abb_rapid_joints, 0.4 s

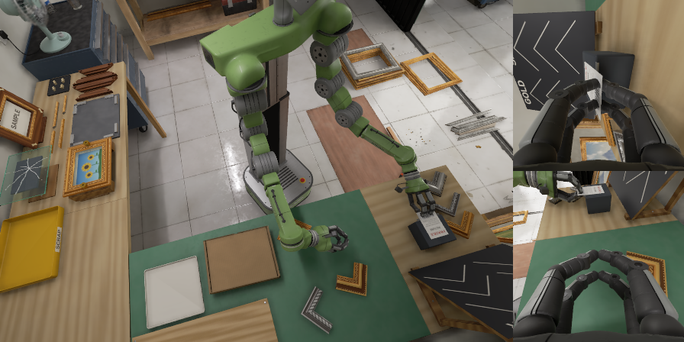R joints 21 2 61 37 87 -105 47, 638 -196 136, 43 70 -57, 85 -53 0, 0, tips 18 -6 146, 18 7 146, -18 6 146, -18 -7 146. L joints 8 14 25 50 67 -41 -51, 773 176 77, 87 -36 -34, -31 13 -94, 0, tips 18 6 147, 18 -7 146, -18 -6 147, -18 6 146. Torso joints 741. Base. Camera 641 -523 1162, -40 22 -89, 60 79 -8
T_ROB_R: MoveAbsJ [21.2,2.1,61.2,36.5,87.0,-105.3,47.2], vmax, fine, tool0;
T_ROB_R: g_MoveTo 0.0;
T_ROB_R: Set_thumb [18.4,-6.3,145.9];
T_ROB_R: Set_index [18.4,6.8,146.3];
T_ROB_R: Set_middle [-18.4,5.9,145.7];
T_ROB_R: Set_ring [-18.4,-7.1,145.6];
T_ROB_L: MoveAbsJ [8.3,13.6,25.4,50.0,66.7,-41.3,-51.3], vmax, fine, tool0;
T_ROB_L: g_MoveTo 0.0;
T_ROB_L: Set_thumb [18.1,5.6,146.5];
T_ROB_L: Set_index [18.4,-6.6,146.5];
T_ROB_L: Set_middle [-18.4,-6.5,146.5];
T_ROB_L: Set_ring [-18.4,6.3,145.9];
Set_torso [740.6];
Set_base [0.0,0.0,0.0];

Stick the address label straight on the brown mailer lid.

T_ROB_R: MoveAbsJ [21.2,1.8,61.4,36.7,87.1,-105.3,47.3], vmax, fine, tool0;
T_ROB_R: Set_thumb [18.4,-3.8,144.4];
T_ROB_R: Set_index [18.4,2.9,144.6];
T_ROB_R: Set_middle [-18.4,1.7,144.6];
T_ROB_R: Set_ring [-18.4,-3.9,144.3];
T_ROB_L: MoveAbsJ [8.4,11.2,29.9,52.1,63.0,-44.3,-44.8], vmax, fine, tool0;
T_ROB_L: g_MoveTo 0.3;
T_ROB_L: Set_thumb [18.1,-4.2,141.8];
T_ROB_L: Set_index [18.4,8.0,140.1];
T_ROB_L: Set_middle [-18.4,7.4,140.1];
T_ROB_L: Set_ring [-18.4,-4.5,140.8];
